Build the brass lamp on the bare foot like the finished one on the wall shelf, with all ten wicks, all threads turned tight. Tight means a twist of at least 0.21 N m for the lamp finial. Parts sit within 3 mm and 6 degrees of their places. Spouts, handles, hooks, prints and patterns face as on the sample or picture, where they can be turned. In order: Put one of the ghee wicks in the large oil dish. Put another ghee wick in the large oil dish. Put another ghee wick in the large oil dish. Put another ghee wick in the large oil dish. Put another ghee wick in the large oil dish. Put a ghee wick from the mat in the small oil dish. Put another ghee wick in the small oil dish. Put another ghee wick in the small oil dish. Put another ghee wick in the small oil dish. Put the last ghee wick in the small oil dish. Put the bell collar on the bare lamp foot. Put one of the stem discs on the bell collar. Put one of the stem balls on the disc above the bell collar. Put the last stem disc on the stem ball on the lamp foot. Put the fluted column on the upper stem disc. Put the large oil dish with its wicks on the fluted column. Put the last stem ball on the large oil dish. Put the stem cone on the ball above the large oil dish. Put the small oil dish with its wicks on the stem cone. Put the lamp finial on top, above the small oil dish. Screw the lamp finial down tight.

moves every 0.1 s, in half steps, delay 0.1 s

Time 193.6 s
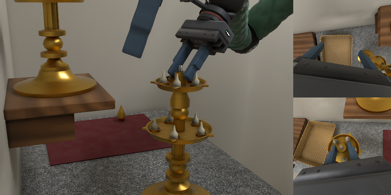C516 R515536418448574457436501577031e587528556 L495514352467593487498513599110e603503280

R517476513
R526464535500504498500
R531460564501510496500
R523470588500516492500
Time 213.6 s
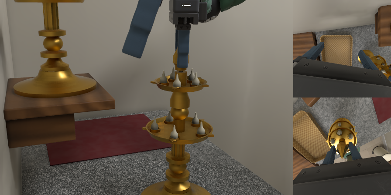C516 R517530419500600500490500599042e548498539 L495514352467593487498513599110e603503280

R502496499500390500500e479460503
R502496499500392500500
R502496500500392500500
R504496501500390500500
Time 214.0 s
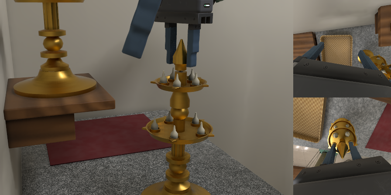C516 R517530419500600500423500563042e544490541 L495514352467593487498513599110e603504280

R504496501500390500500
R502496500500392500500
R502496500500392500500
R502496500500392500500e484468496
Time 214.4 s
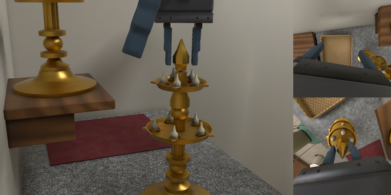C516 R517529419500600500401500489042e542484543 L495514352467593487498513599110e603504280

R502496499500390500500
R502498500500390500500
R504498501500390500500
R502496500500390500500
